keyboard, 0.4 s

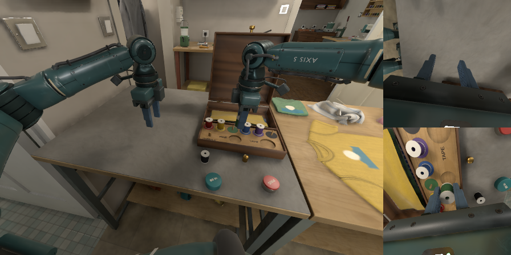R 165 288 398, -1 100 0, -17 -1 -99, 26. L -130 278 408, -1 100 0, 22 0 98, 49. Base. Head 12 38. Camera 394, 0 61 79, 100 0 0

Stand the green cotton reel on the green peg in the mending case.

R> d1 f7 w36 e2 x3
